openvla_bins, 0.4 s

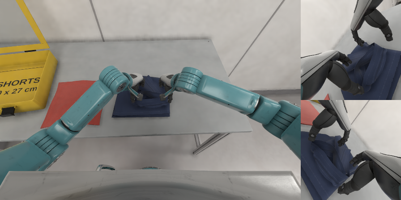R 71 -36 629, 0 53 85, -32 -80 50, 80, tips 15 -1 125, 21 94 126, 4 94 126. L -60 -38 631, 0 53 85, -36 79 -49, 81, tips 15 1 125, 21 -95 125, 4 -95 125. Base. Head 0 58. Camera 603, 0 -53 -85

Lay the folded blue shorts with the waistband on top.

128 128 128 128 130 131 220 128 128 128 128 128 128 128 128 128 126 128 128 128 128 128 221 128 128 128 128 128 128 128 128 128 128 128 128 128 128
